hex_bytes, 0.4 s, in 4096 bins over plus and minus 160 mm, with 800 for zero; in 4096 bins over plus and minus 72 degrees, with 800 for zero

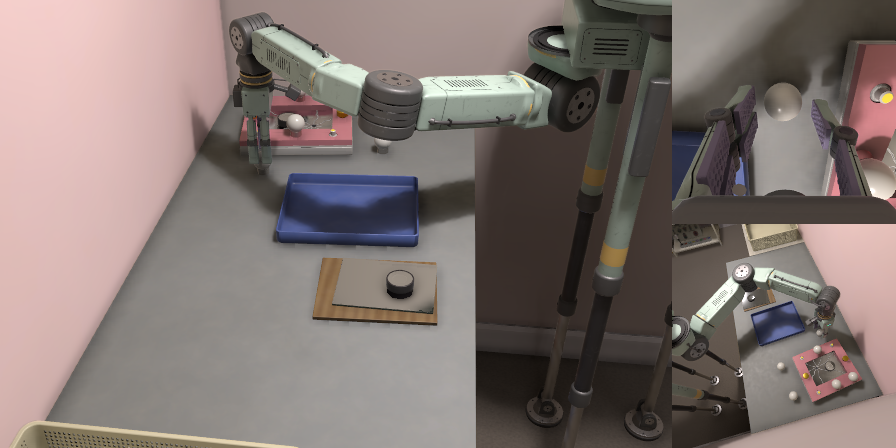R -165 802 1438, 0 100 0, 1 0 100, 52. Base. Camera 860, -1 57 82, 100 2 0

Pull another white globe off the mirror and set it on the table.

687A0653E80080080091B800800800
